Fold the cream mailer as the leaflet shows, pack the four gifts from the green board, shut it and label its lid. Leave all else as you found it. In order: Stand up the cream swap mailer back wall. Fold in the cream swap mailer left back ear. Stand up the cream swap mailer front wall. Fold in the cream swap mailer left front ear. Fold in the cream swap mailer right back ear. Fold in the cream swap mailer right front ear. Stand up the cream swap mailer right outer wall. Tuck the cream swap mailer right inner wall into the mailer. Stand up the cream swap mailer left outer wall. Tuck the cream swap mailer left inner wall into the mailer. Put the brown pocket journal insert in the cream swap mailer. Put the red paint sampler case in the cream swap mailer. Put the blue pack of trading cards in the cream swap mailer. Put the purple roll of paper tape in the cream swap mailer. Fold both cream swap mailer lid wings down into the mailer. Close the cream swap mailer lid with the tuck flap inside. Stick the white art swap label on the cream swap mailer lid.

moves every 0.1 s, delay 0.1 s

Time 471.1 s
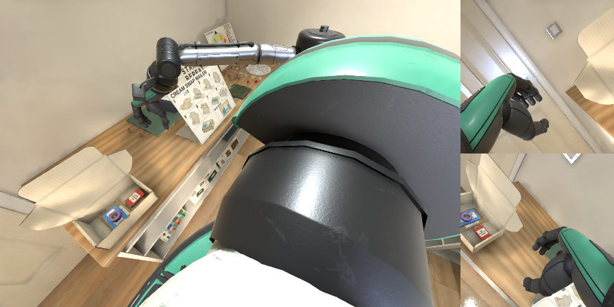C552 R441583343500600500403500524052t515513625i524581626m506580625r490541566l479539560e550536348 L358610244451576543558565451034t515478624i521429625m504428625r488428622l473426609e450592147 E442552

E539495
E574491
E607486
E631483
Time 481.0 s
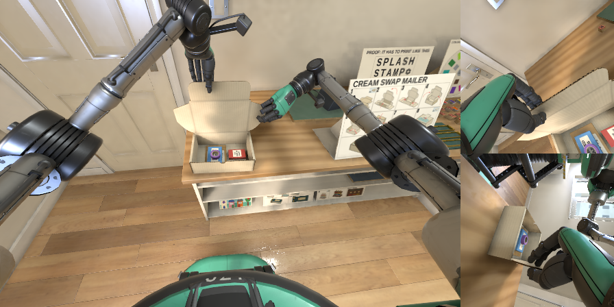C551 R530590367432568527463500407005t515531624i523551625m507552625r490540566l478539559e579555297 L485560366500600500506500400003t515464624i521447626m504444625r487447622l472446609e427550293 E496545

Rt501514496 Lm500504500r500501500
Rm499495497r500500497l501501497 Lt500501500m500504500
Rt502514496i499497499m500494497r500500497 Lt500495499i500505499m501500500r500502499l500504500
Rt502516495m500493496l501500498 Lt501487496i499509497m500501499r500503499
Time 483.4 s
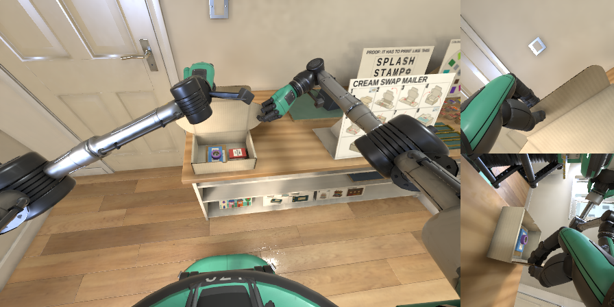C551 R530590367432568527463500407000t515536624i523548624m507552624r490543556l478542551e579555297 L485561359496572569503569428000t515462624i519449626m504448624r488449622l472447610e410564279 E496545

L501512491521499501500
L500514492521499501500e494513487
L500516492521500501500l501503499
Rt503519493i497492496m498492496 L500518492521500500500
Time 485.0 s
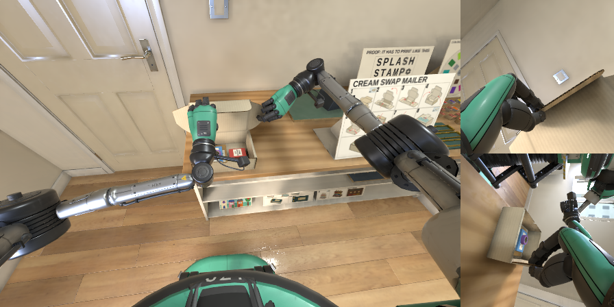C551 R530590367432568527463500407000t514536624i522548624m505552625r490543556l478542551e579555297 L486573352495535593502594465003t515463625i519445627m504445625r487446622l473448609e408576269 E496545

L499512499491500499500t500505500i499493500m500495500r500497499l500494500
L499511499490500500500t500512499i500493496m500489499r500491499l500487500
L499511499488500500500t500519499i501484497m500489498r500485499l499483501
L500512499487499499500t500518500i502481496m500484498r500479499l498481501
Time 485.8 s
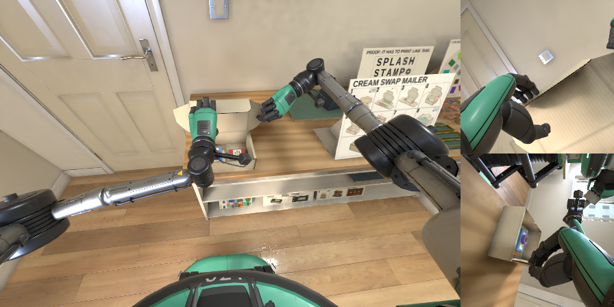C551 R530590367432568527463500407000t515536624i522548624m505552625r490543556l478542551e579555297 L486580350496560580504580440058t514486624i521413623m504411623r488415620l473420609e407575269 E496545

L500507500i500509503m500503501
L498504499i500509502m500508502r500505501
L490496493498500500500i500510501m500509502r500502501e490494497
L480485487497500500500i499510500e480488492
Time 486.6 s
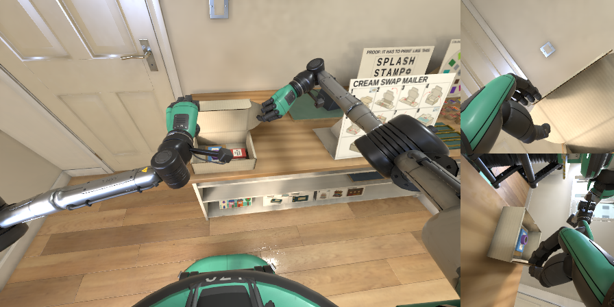C551 R530590367432568527463500407000t514536624i521548624m505552625r490543556l478542551e579554297 L468571340500569573500573431047t514485624i521426625m504421625r488420622l473418609e390565260 E496545

L442495495492517501500i500497500e446439435
L442497498492519501500i500495500
L449499499493517500500
L460499500494513500500
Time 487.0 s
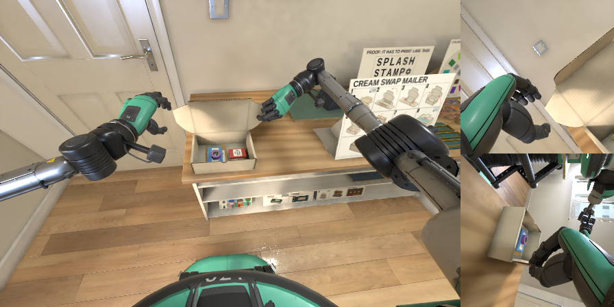C551 R531590367432568527463500407000t514536624i521548624m505552625r490543556l478542551e580555297 L449570339514575565483566427049t515485624i521422625m504421625r488420622l473418609e374542235 E496545

L478500501496508500500
L491500501
hold
hold
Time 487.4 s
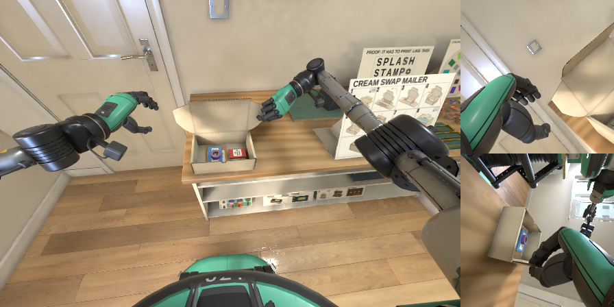C551 R530590367432568527463500407000t514536624i521548624m505552625r490543556l478542551e579555297 L444570339518577561478564426049t515485624i521421625m504421625r488420622l473418609e373537229 E496545

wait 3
L501499500
hold
Ri499490495m500493497
hold
hold
L497503499499505507500t500495500i500505500m500505500r500505500l500505500
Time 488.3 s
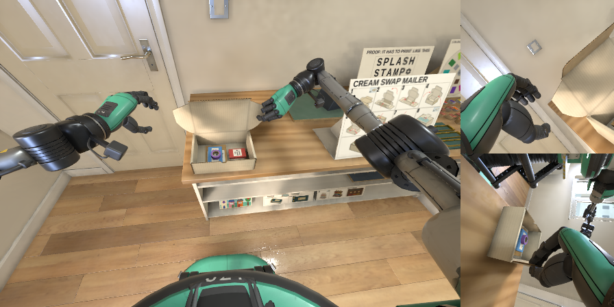C551 R530590367432568527463500407000t513536624i520548624m505552625r490543556l478542551e579555297 L444570339518577561478564426049t515485624i521421625m504421625r488420622l473418609e373537229 E496545

L493507499498510515500l500510500
L488509499497513521500r500505500l500504500
L487510499496515523500t500496500i500505500m500505500r500505500l500504500
L487510498495516525500t500497500i500505500m500505500r500505500l500502500
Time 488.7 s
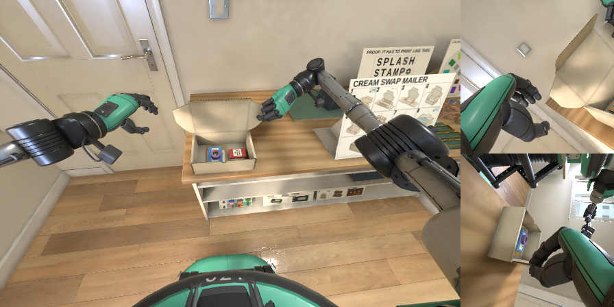C551 R530590367432568527463500407000t513536624i520548624m505552625r490543556l478542551e579555297 L440573339509582556455554429040t515481624i521426625m504426625r488425622l473425609e373536229 E496545

L487511498495517526500t500497500
L488511498496519526500t500499500i501500500m499500500
L489511499497521525500t501494500i500503500m500501500
L491508503501524519500t500498500i500501500
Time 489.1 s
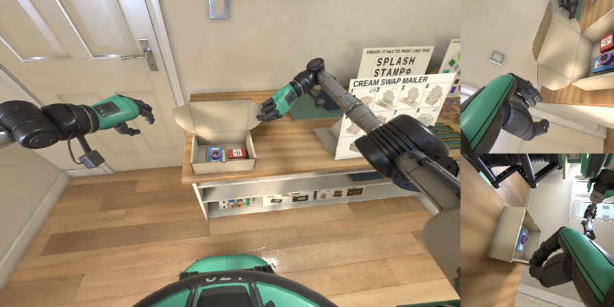C551 R530590367432568527463500407000t513536624i520548624m505552625r490543556l478542551e579555297 L435578338492586551424528441033t515478624i521430625m504430625r488430622l473428609e373536231 E496545

L493505507504527511500t500496500i500503500
Rt502518493 L495501511506529505500t500501500i500499500
L497500513507531503500
L498500513507532503500t500501500
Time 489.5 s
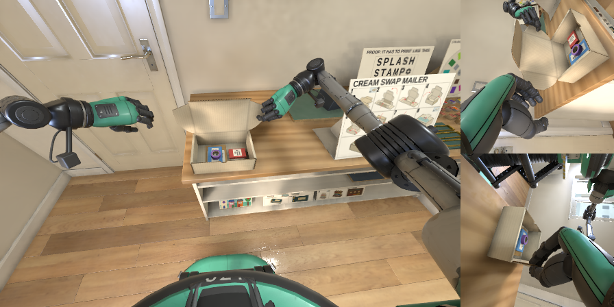C551 R530590367432568527463500407000t513536624i520548624m505552625r490543556l478542551e579555297 L432579342503581559403517481029t515475624i521431625m504431625r488430622l473428609e374539235 E496545

L498501514508532502500
L498500514508533502500
L498500514507533502500e514514537
L498500515507533502500
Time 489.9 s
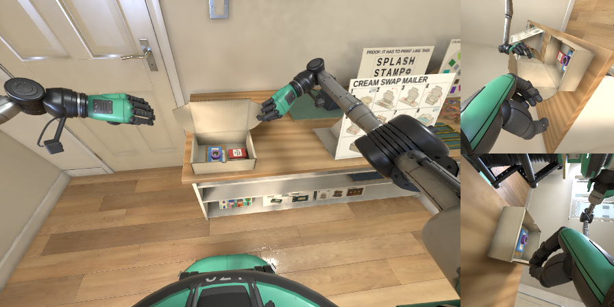C551 R530590367432568527463500407000t513536624i520548624m505552625r490543556l478542551e580555297 L433579348529575560405515527030t515476624i521431625m504431625r488430622l473428609e378545248 E496545

L498500516508533503500
L498501516508533503500
L497500516507532504500
L503501515506530504500
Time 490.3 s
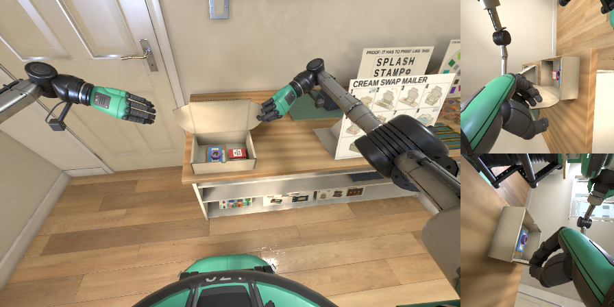C551 R530590367432568527463500407000t513536624i520548624m505552625r490543556l478542551e579555297 L432579354552569550427507568030t515476624i521431625m504431625r488430622l473428609e389549267 E496545

L514503515506527503500
L525505512505520503500
L531506507502510503500
L527505503501503502500e508500506
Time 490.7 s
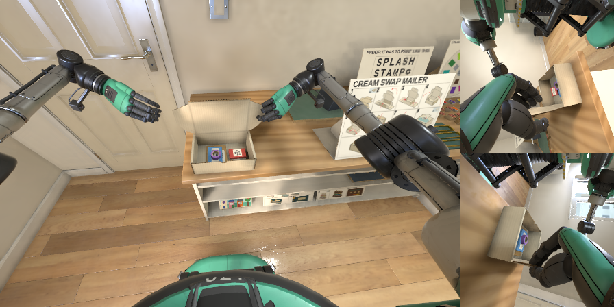C551 R530591367432568527463500407000t513536624i520548624m505552625r490543556l478542551e579555297 L441581358563568537449500586030t515476624i521431625m504431625r488430622l473428609e402548281 E496545

L515503500
hold
hold
hold
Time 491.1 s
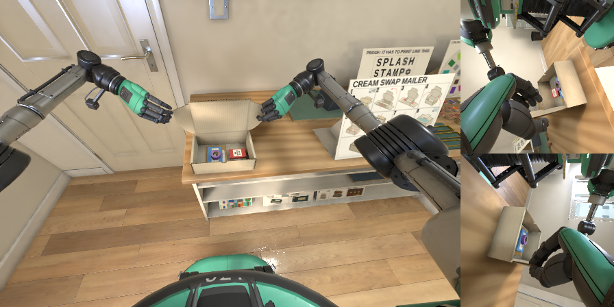C551 R530591367432568527463500407000t513536624i520547624m505552625r490543556l478542551e579555297 L445582358563568537449500586030t515476624i521431625m504431625r488430622l473428609e403548281 E496545

L506506503
L511512505499499500500
L515516506
L516516507
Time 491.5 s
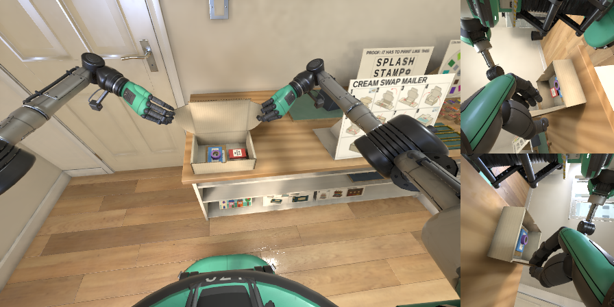C551 R530591367432568527463500407000t513536624i520548624m505552625r490543556l478542551e579555297 L448585359563568537449500586030t515476624i521431625m504431625r488430622l473428609e406549283 E496545

L515515506
L513513505500499500500
L508508503
hold
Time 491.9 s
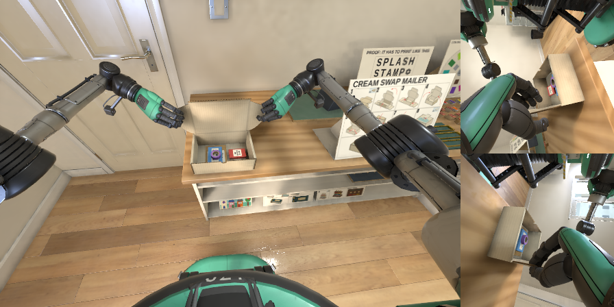C551 R530591367432568527463500407000t513536624i520548624m505552625r490543556l478542551e579555297 L453591362563568538448501585030t515476624i521431625m504431625r488430622l473428609e410551285 E496545

hold
hold
Lt500496500i500505500m500504500r500505500l500505500
hold
Lt500496500i500505500m500505500r500506500l500505500
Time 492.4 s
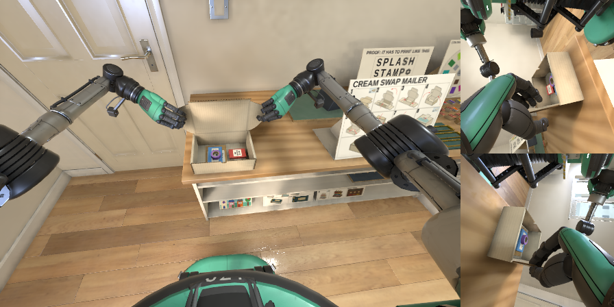C551 R530591367432568527463500407000t513536624i520548624m505552625r490543556l478542551e579555297 L454591362562568538448501585024t515473624i521434625m504434625r488433622l473431609e410551285 E496545

Lt500496500i500505500m500505500r500506500l500505500
Lt500496500i500505500m500505500r500506500l500505500
Li500505500m500505500r500506500l500505500
Lt500496500i500505500m500505500r500501499l500505500
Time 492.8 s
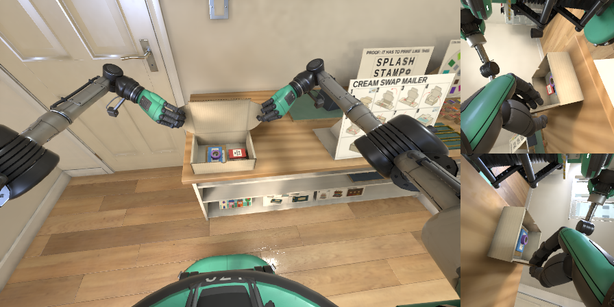C551 R530591367432568527463500407000t513536624i520548624m505552625r490543556l478542551e579555297 L454591362562568538448501585014t515469624i521440625m504439625r488439622l472437609e410551285 E496545

Lt500496500i500505500m500505500l500505500
Lt500496500i500506500m500505500l500505500
Lt500496500i500506500m500505500r500499500l500506500
Lt500501500i500506500m500505500l500500499
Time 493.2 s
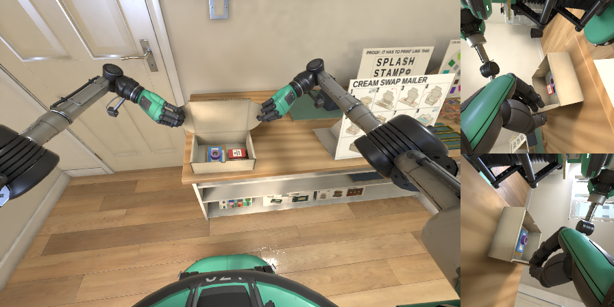C551 R530591367432568527463500407000t513536624i520548624m505552625r490543556l478542551e579555297 L453591362562568538448501585007t515467625i521445626m504444625r488439621l472441610e410551285 E496545

Lt500495499i500502499m500501499l501502499
Lt501487496i500505497m500502498l501502499
Lt502478492i499508495m500503497r500501500l500501500
Rt501518493m500494497 Lt502479492i499508495m500505497r500502500
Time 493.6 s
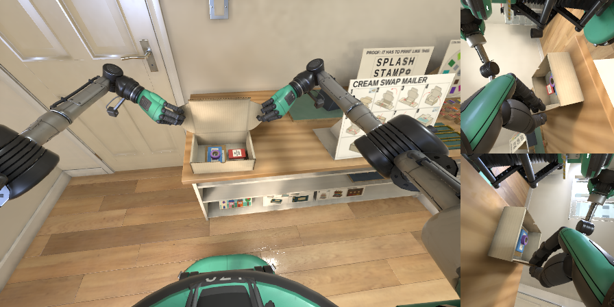C551 R530591367432568527463500407000t513536624i520548624m505552625r490543556l478542551e579555297 L453591362562568538448500585002t515464624i521450625m504445625r488439621l473443609e410551285 E496545

Li499510495m500507497l500501500
Lm500508497
Lr500502499
Li499510496l501502499
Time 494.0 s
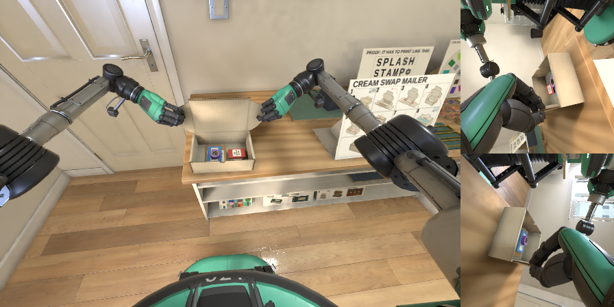C551 R530591367432568527463500407000t513536624i520548624m506552625r490543556l478542551e579555297 L454591362563568538448501585000t515462623i521450624m504445625r488441621l472443609e410551285 E496545

hold
R500499499500501500500 L501500499500499500500
R500500497501507500500 L502500496501493500500
R499500493502513500500 L503500493501486500500
R498500490502517501500 L504500489502482500500e462508468
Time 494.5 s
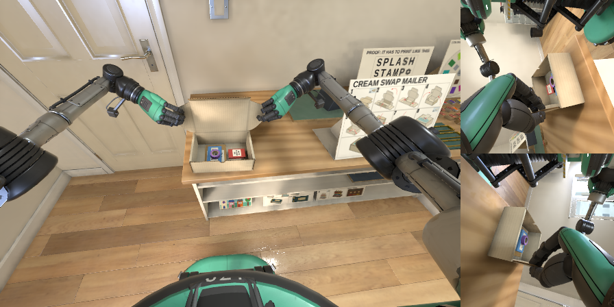C551 R530591367434568531458501409000t513535624i520547624m506552625r490543556l478542551e585558293 L454591361560568542443500582000t515463624i520450624m504445625r488442620l473444609e404553280 E496545

R497499489502519501500 L505500488502480500500
R497500490502519501500 L505501488502480499500i500509496
R497500490502519501500e532508471 L505501488502480499500l499500500
R497500490503519502500 L505501488503480499500
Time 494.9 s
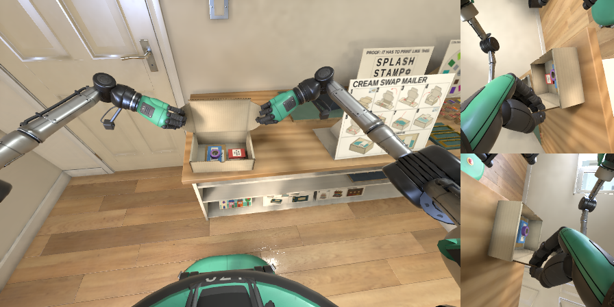C551 R529591363445566551434503425000t512535624i520547624m506552625r490543556l478542551e599564282 L456591357544567560421497562000t514463624i521450624m504445625r488442620l472444609e391555267 E496545

R496501490503520502500 L505501488503480499500
R495501490503520502500 L506501489503480499500
R495501490503519502500 L507501491503480498500
R495501490503519502500 L507502491503480498500
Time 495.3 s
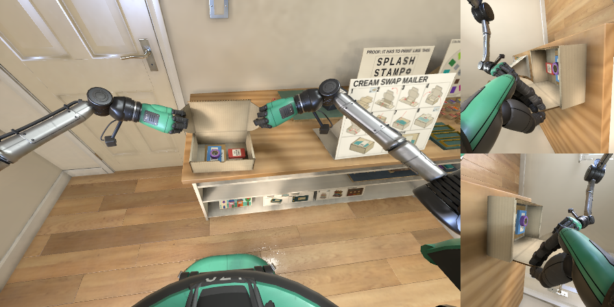C551 R528591360459563566416503446000t512535624i520547624m506553625r490543556l478542551e608565272 L458591353527564572407496538000t514463624i521450624m503445626r488442620l472443609e384554257 E496545

R494502491503520502500 L507502492504480498500
R494503491503520502500t504518494i500491496m500492496 L507502492504480499500t504482493i499508496m501509495l501502500e491487489
R494503491503519502500 L508502492504480498500
R495502492504518502500 L509502492503482498500
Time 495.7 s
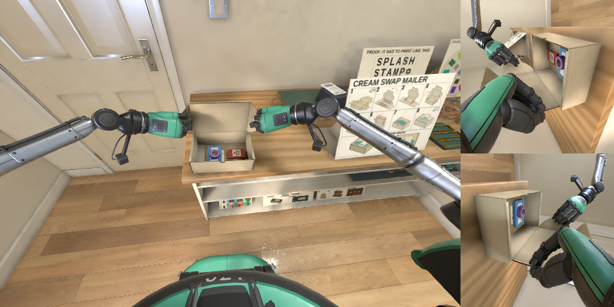C551 R526592357476559577405502470000t512535624i521547624m506553625r490543556l478542551e613563265 L461592351507560580401497511000t514463624i521450624m504444626r488442621l472443609e381550253 E496545

R494503493504517502500 L509503492503483498500e502515494
R493504493504517502500i500493496m499491495 L509503494504482498500e506527494
R492504494504518503500 L510503496505481497500i499507497l500503499e511535494
R491504494504519504500 L510503497505480496500e515538496
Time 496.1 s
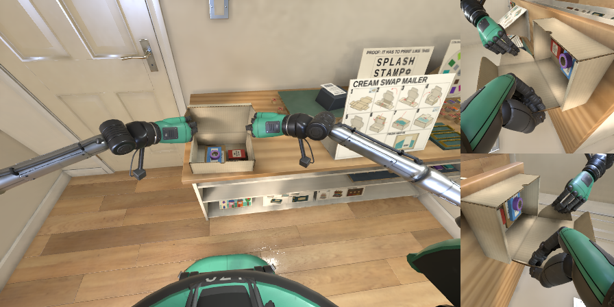C551 R523592354493555583400499492000t513535624i522547623m507553625r490543556l478542551e613567262 L464593348490556582401500488000t514463624i521450624m504445625r488442620l472443609e383558251 E496545

R491504495504520504500t504519493i499495498 L510503497505480496500e519539497
R491505495504520504500 L510504497506480497500e522539498
R491505495505520504500e468542483 L510504497506480497500
R492506495507519504500e465540479 L510505497508481496500
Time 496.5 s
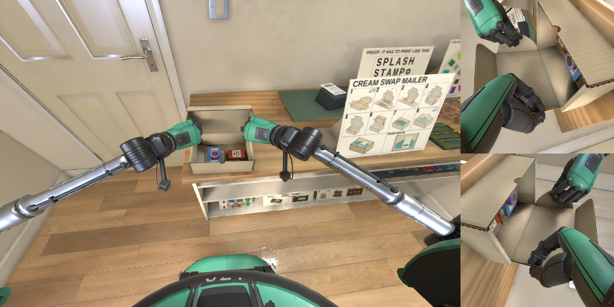C551 R520594352511550586402492518000t513536624i523547624m507553625r490543556l478542551e604583256 L467594347470551581408506462000t514463624i520450624m504445625r488442620l472443609e391574250 E496545

R493508495509517504500e462540473 L510506496510482496500
R496511494512513504500e467534465 L507509494514487498500
R500514492516507503500t505518493m498490495 L504512492517494500500
R502516492517501501500 L501514491518500502500t505482493i500506498
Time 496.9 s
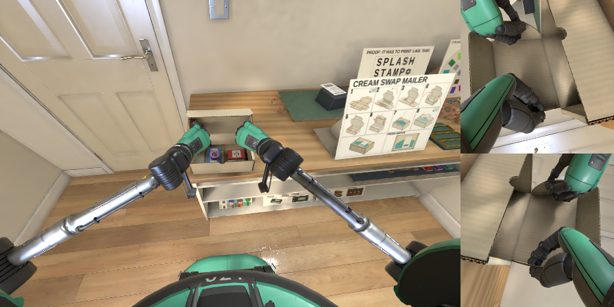C551 R518596349523540589407483532000t513536624i523547624m507554625r490543556l478542551e592595243 L470596345458540581416516448000t514463624i520450624m504445625r488442620l472443609e400586245 E496545

R504516493516498499500 L500515491517503503500
R504512496512498499500 L499512494512503503500
L499507497506502502500
R502503501
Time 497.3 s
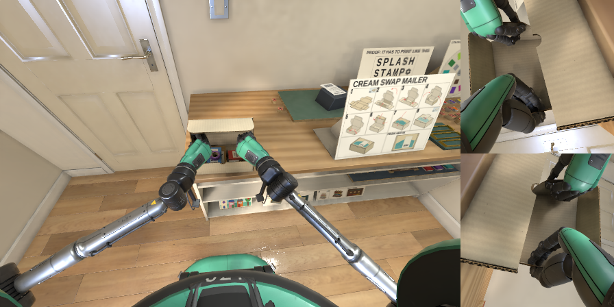C551 R519600347520522596406477525000t513536624i523547624m506554625r490543556l478542551e587599231 L469600343459522588414523454000t514463624i520450625m504445625r488442621l472443609e400588238 E496545

hold
Rt507518494i498494497
Lt504487496i500504498m500506497
Lt501496499i500501499m500502499l500501500
Lt500501500i500499500m500499500r500499500l500499500
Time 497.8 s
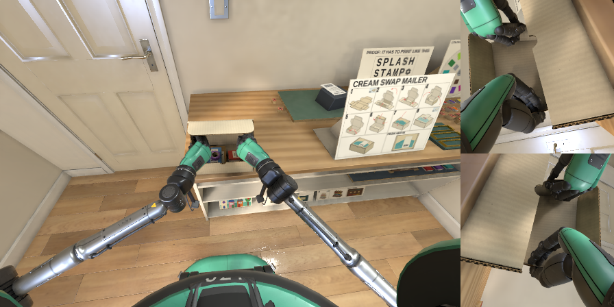C551 R519600347520521596406477525000t513536624i523547623m506554625r490543556l478542551e587599231 L469601343459522589414522455001t514463624i520450624m504445625r488442620l472443609e400588238 E496545

Lt500501500i500498500m500498500r500498500l500498500
Lt501501499i500498500m500498500r500497500l500498500
Lt501501499i500497500m500497500r500497500l500498500
Lt501505500i500491501m500494500r500493500l500492500
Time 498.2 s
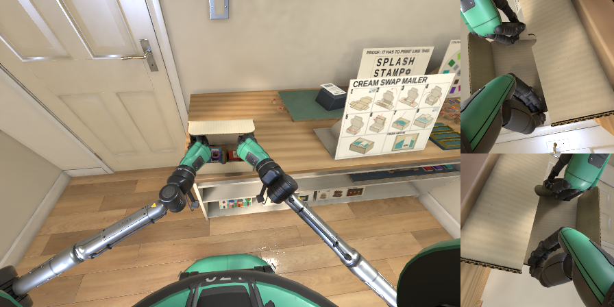C551 R519600347520521596406477525000t513536624i523547623m506553625r490543556l478542551e587599231 L469601343459522589414523455005t514466624i520448624m504443625r488439620l472441609e400588238 E496545

Lt501508500i500488501m500492500r500493501
Lt502508500r500495501l500493500
Lt502506500i500494500r500499501
Rt508518493i498493497 Lt501502500r500502500
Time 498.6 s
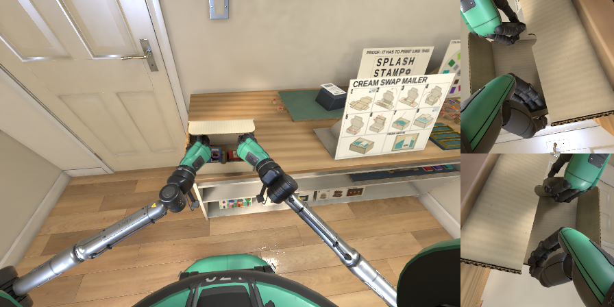C551 R519600347520521596406477525000t513536624i523547623m506553625r490543556l478542551e587599231 L469601343459522589414523455024t515475624i520436625m504435625r488433621l472432609e400588238 E496545

Lt500497500r500502500
Lr500501500
hold
L502499498
L506497488t500498500
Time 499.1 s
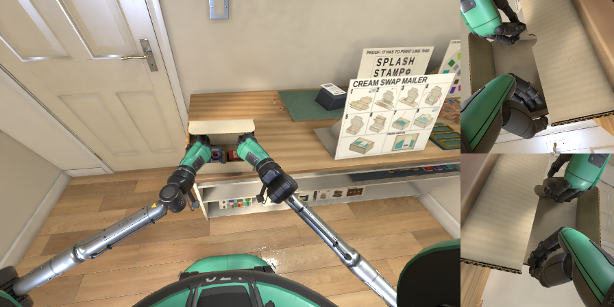C551 R519600347520521596406477525000t514536624i523547624m506553625r490543556l478542551e587599231 L469601343459522589414523455023t515473624i520435625m504435625r488434621l472432609e400588238 E496545

L510494477
L509491470e496499489
L501490471e490494488
L479490480e476481486
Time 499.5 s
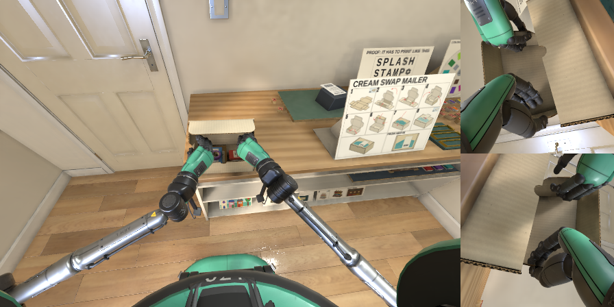C551 R519600347520521596406477525000t514536624i523547624m506553625r490543556l478542551e587599231 L472598333459522589414523455021t516471624i520435625m504435625r488434621l472432609e398588234 E496545

L460488491498499499500e465467486
L455483500490500496500
L463478504482501492500
L476476506476501489500
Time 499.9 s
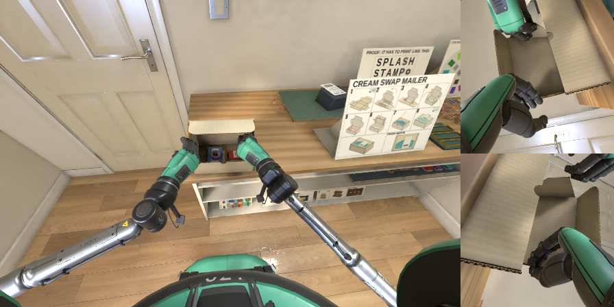C551 R519600347520521596406477525000t514536624i523547624m506553625r490543556l478542551e587599231 L457592330462535586415522453021t515471624i520435625m504435625r488434621l472432609e384572231 E496545

Rt509519493i497492496m500491496 L484477507474501488500
L488478508473501487500
L487478509473501487500
L487478509473501487500
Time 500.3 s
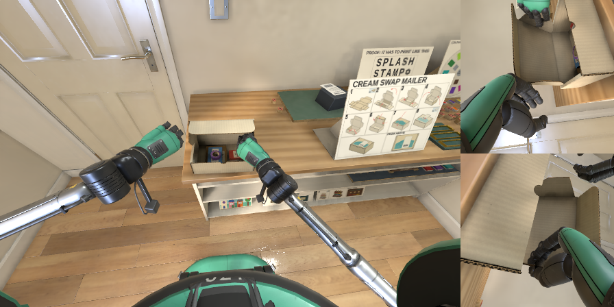C551 R519600347520521596406477525000t514536624i523547624m507553625r490543556l478542551e587599231 L452585332470564570417518448021t515471624i520435625m504435625r488434621l472432609e377556237 E496545

Rm499490495 L487479509472501486500
L487479509472501486500
L488479509472502486500
L490482508475502488500
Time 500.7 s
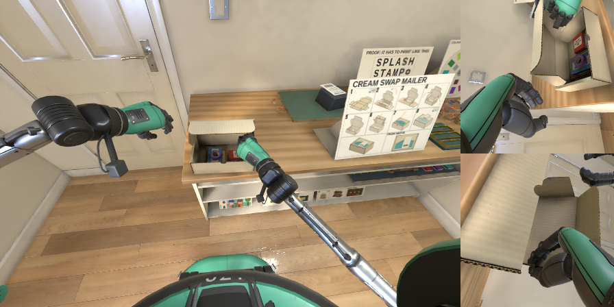C551 R519600347520521596406477525000t515536624i523547624m508552625r490543556l478542551e587599231 L447578334485590541418512444021t515471624i520435625m504435625r488434621l472432609e377550243 E496545

L493486506480502490500
L496492503488501494500
L499497501495500497500
hold
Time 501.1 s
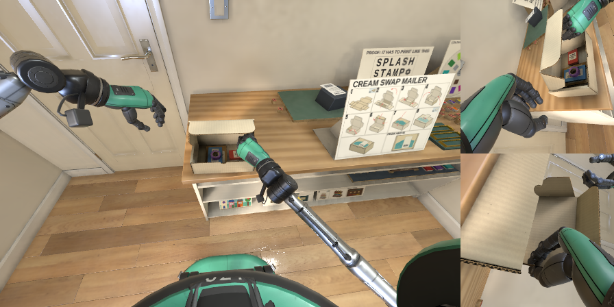C551 R519600347520521596406477525000t515536624i523547624m508552625r490543556l478542551e587599231 L445573335497598519418508443021t515471624i520435625m504435625r488434621l472432609e379551249 E496545

hold
L500500501
L503497502499497499500t500506500i501494500m500495500r500495500l500495500
L512489503498491496500t500511500i501489500m500489500r500490500l500489500
L523481504496484492500t500516500i500484500m500486500r500486500l500486500
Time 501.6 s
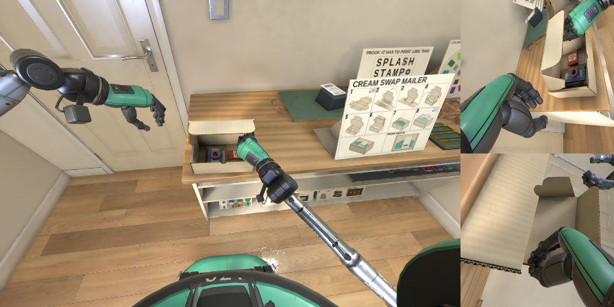C551 R519600347520521596406477525000t515536624i523547624m508552625r490543556l478542551e587599231 L446572336498598518420509441026t515474624i521433625m504432625r488432622l472430609e380552250 E496545

L531474506494479489500t500516500i500484500m500485500r500488500l500485500
L536470508493475487500m500489500r500489500
Rt509519493 L538469508492473487500i500495500
L539475507492473487500
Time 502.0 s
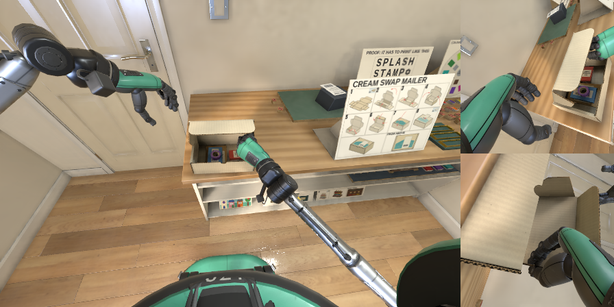C551 R519600347521521596406477525000t515536624i523547624m508552625r490543556l478542551e587599231 L461560338511599509448514416061t515491624i521415625m504415625r488416622l472412609e386553262 E496545

L541488507492476489500
L542502508491478491500
L541513508490480493500
L541519508490482494500e531505526
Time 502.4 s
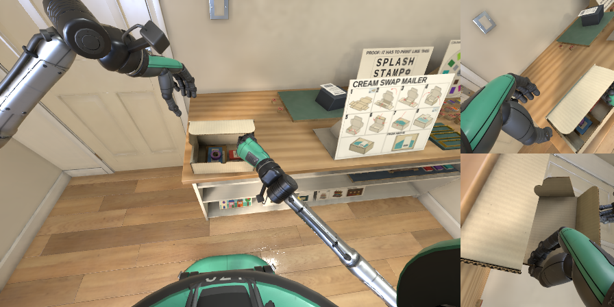C551 R519600347520521596406477525000t515536624i523547624m508552625r490543556l478542551e587599231 L477559341522598502478507403062t515492624i521415625m504414625r488414622l472412609e398555275 E496545

L540521508491483495500
L539521507491484495500
L536522506490485495500
Rt510519493 L528524505490488496500
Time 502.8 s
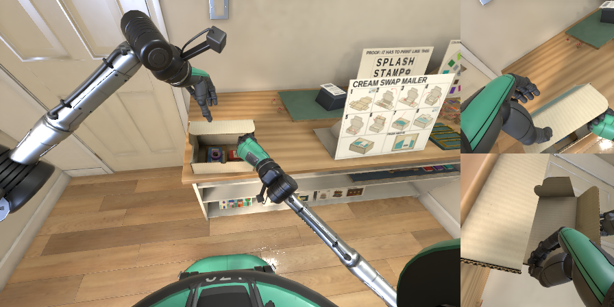C551 R519600347521521596406477525000t515536624i523547624m508552625r490543556l478542551e587599231 L493568344530595494501493400062t515492624i521415625m504414625r488414622l472412609e412558284 E496545

L515525503491493498500
L505525502492498499500
L500524502493500499500
L499520502495500499500
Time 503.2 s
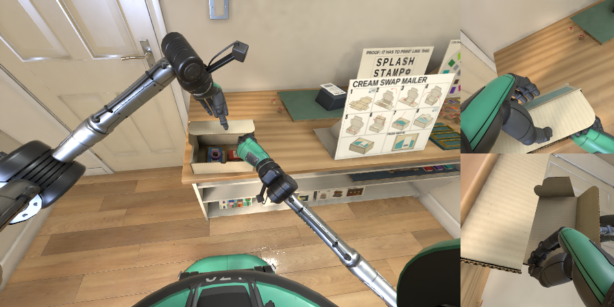C551 R519600347520521596406477525000t515536624i523547624m508552625r490543556l478542551e587599231 L497578344532593484507481402063t515492624i521415625m504414625r488414622l472412609e416561285 E496545

R500502501 L499511502497500500500
L500506501
Lt498496501
hold
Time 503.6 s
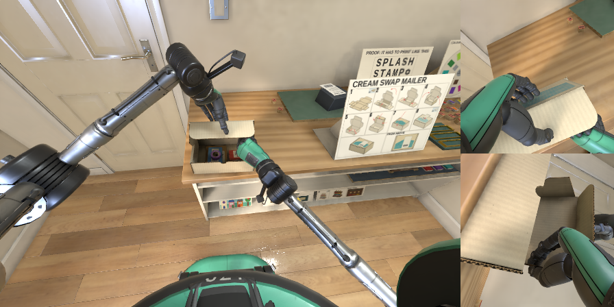C551 R519600347520520596406477525000t515536624i523547624m508552625r490543556l478542551e586599230 L497580345533593481507478403065t516495624i521415625m504414625r488414622l472412609e417562285 E496545

Rt509517494i497493497m498492496 Lt498494501
Rt504507498i499497498m499497498
Rt500499500i501500500m500501500 Lt498493500
Ri501501500 Lt498493500
